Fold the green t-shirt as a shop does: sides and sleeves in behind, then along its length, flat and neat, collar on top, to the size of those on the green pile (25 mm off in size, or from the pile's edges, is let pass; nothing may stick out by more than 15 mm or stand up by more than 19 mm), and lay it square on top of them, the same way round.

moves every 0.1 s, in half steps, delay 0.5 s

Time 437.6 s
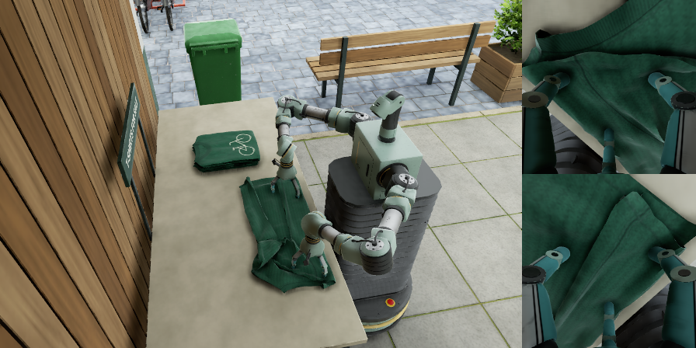C541 R520827597502600501598498518124t500430647i560535647m439535647e524753665 L539826487500600500401500483125t500570647i561465647m439465646e581747434

R498472500500490502500t500505501i494496501m506496501 L498472502500512500500t500495500i494503501m506503501
R498476500500484502500t500501500i501500500m500499500 L498474502500518502500t500499500i500500499m499500500
R496478500500478500500t500505501i494496501m506496501 L496476502500528502500t500493500i491505501m509505501
R496478502500474500500t500498500i501501500m499500500 L496478502500534500500t500501499i501500499m498499499e493478507
R492478503500472500500t500504501i492496501m508496501 L494478503500536500500t500495501i492505501m508505501
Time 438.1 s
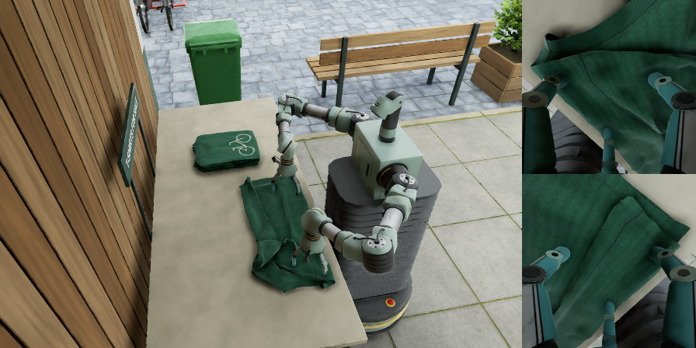C541 R520822598501600500598499521124t500430647i561535647m440536647e524750666 L539822487500600500401500485124t500570647i561465647m439465647e582745434

R490478503500470500500t500499499i502501499m498501499 L491476505500538500500t500503500i502499499m498499499
R487478505500470500500t500506500i494496500m507496500 L489476505500538500500t500497500i495503500m505503500
R485478504500470500500t500499499i503502499m498501499 L489478507500540500500t500501499i502499499m498499499
R483480504500470500500t500504500i495497500m506497500 L487478507500538500500t500499499
R483480506500470500500t500499499i501501499m497502499 L487478509500538500500m498499499
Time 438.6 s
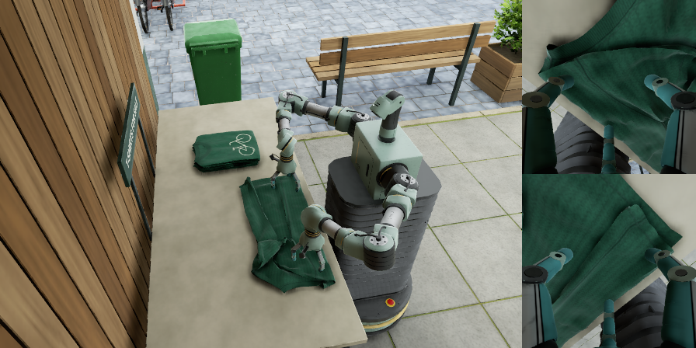C541 R519818597500600500594500533115t500433647i557533648m444532648e525746666 L538817487500600500400500501114t500566647i556468647m444467648e582742434

R481480506500470500500 L485478508500538500500t500499500
R479480506500470500500t500500499i501501499m498501499 L483478508500540500500t500498500i498501500m501500500
R477480505500470500500t500501500 L481478510500540500500i499501500m501501500
R477480507500470500500t500503500i498499500m502499500 L481478510500538502500i498501500
R475480507500470502500t500501500i499499500m501499500 L481480512500538502500t500494501i493504501m507504501
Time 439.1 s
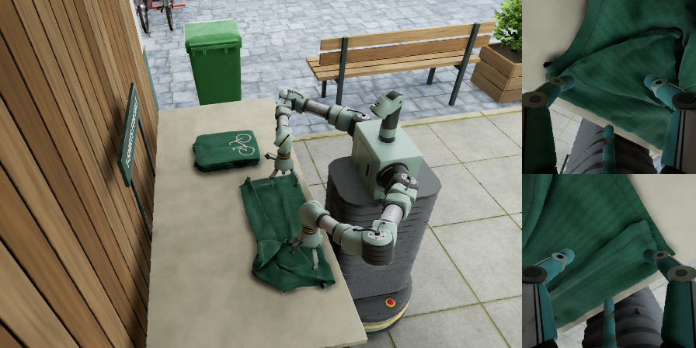C541 R516814598500600500586500551107t500437647i553531647m448530647e525743666 L535813488500600500404500527111t500565646i555468647m445468647e581738436

R475480507500470502500t500502500i498499500m502498500 L481480512500538500500t500499500i499501500m501500500
R473482507500470500500t500505501i493496501m507496501 L479480512500538500500t500493500i490506500m510505500
R473484507500470500500t500501500i499499500m501499500 L477482511500538500500t500499500i501500500m500500499
R473484507500470500500t500505500i492495500m508496500 L479482512500540500500t500497500i494503500m506504500
R473484507500470500500t500499500i501500500m500501500 L479484512500540500500t500501500i503498500m498499500
